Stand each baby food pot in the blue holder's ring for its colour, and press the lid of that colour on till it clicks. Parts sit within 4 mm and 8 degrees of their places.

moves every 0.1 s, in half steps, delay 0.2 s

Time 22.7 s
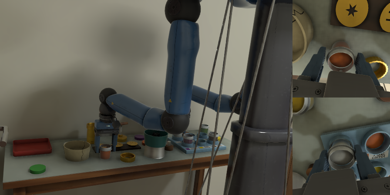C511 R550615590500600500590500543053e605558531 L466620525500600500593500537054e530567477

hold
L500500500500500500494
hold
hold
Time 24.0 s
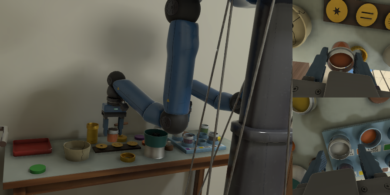C511 R552606591500600500590500543066e605558532 L474601531498600502593502537052e530567477

R540500542 L589474566512500499500
R540500542 L590482567511502496500
R539500540 L590488567507502494500
R539500540 L592494568505500494500
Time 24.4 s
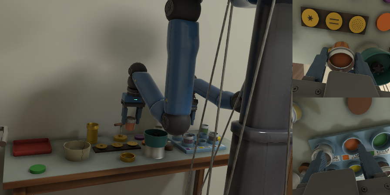C511 R561606600500600500590500543066e607557536 L492592544493599511593502537052e530567474

R540500542 L595498567503500493500
R540500542 L595498567503500493500
R541500540 L595500567501500494500
R539498540 L593500566498500495500
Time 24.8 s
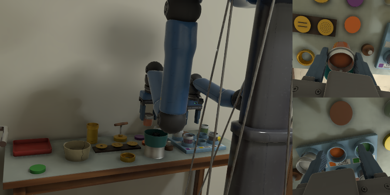C511 R569606609500600500590500543066e610555541 L512590559497599515593498537052e527567480

R539498540 L594500564498502495500
R539500540 L594500564498502495500
R540500542 L594500564495500496500
R540500542 L594502564493500497500
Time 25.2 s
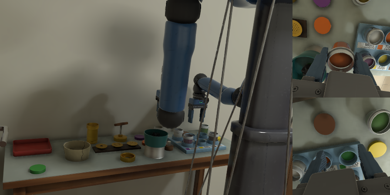C511 R578606618500600500590500543066e612553546 L532590573500599514593495536052e528566493

R539500540 L592506563487500499500
R539502540 L590510563484500502500
R536506538 L583520555486500502500
R532510532 L571532547491500500500
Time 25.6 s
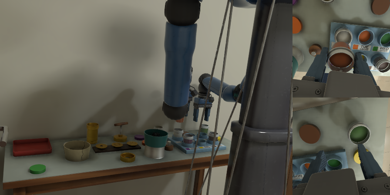C511 R587606627500600500590500543066e614550552 L552591587501600507593496537052e534562510

R523514521 L547538532
R511516509 L526536516500500500500
R503508503 L511524505
R500502500
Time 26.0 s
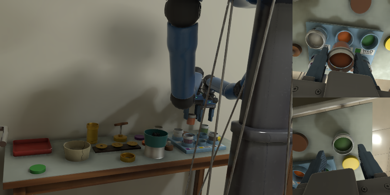C511 R594609635500600500590500543066e616546558 L567597597500600499593500537052e541555523

hold
R501500498
R500502500 L500504500
R501522498 L497528501
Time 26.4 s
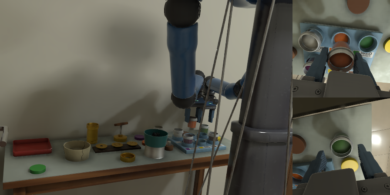C511 R594610635500600500590500543066e616546558 L568600598500600500593500537052e542555523

R501542498 L497552501
R500544500 L498558499
R499532502500500500482 L500548500
R500520500 L500536500
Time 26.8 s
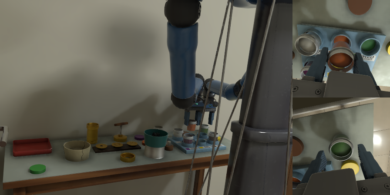C511 R595615635500600500590500543066e616546559 L568606598500600499593500537052e542555523

R500510500 L501524498500500500513
R501504498 L501514498
hold
L500502500
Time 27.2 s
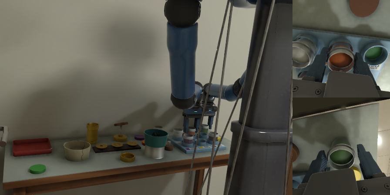C511 R595620635500600500590500543056e616545560 L568615598500600499593500537052e542555523

hold
R499500502500500500493
R500500500500500500504
hold
